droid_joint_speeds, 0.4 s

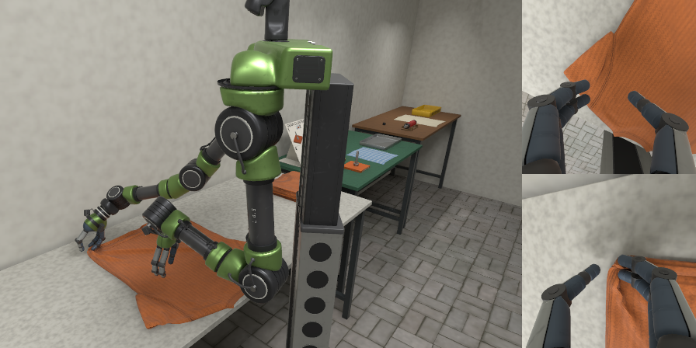R joints 8 31 43 59 -48 78, 741 -230 834, 38 4 -92, -51 -82 -25, 25, tips 0 -21 146, 12 21 147, -12 20 146. L joints -26 -13 125 35 -93 108, 353 29 947, 14 0 -99, -21 -98 -3, 54, tips 0 36 146, 12 -35 147, -12 -35 147. Torso joints 715. Base. Camera 36 1041 1670, 2 -93 -36, -100 -4 3

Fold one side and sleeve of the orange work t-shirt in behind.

[0.00, -0.05, 0.18, -0.09, -0.07, 0.14, 0.73, 0.000, -0.014, 0.000, 0.000, 0.013, 0.000, 0.000, 0.012, 0.000, 0.00, 0.00, 0.00, 0.00, 0.00, 0.00, 0.57, 0.000, 0.000, 0.000, 0.000, 0.000, 0.000, 0.000, 0.000, 0.000, 0.000, 0.000, 0.000, 0.000]
